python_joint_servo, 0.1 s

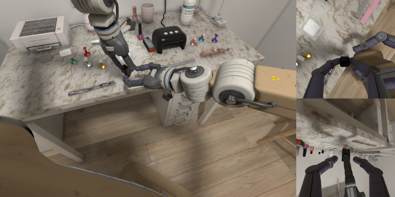R joints 96 -6 -105 86 -11 -13 7, 393 245 77, 18 89 -42, -98 20 0, 39, tips 0 -29 146, 0 27 146. L joints -36 141 52 123 -62 16 -112, 397 278 78, 20 -4 -98, -20 -98 0, 19, tips 0 17 145, 0 -20 146. Torso joints 313. Camera 112 36 411, 52 27 -81, 47 -88 0
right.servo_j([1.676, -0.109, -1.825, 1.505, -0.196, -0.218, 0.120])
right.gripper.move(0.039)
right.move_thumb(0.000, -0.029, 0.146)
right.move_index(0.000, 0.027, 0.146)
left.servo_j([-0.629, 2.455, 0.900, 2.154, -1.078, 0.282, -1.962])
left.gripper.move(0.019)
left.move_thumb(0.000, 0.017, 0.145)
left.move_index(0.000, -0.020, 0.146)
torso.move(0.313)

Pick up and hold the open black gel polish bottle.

right.servo_j([1.664, -0.159, -1.843, 1.434, -0.179, -0.200, 0.121])
right.gripper.move(0.040)
right.move_thumb(0.000, -0.028, 0.145)
right.move_index(0.000, 0.028, 0.147)
left.servo_j([-0.630, 2.456, 0.900, 2.152, -1.078, 0.283, -1.964])
left.gripper.move(0.005)
left.move_thumb(0.000, -0.008, 0.133)
left.move_index(0.000, 0.017, 0.126)
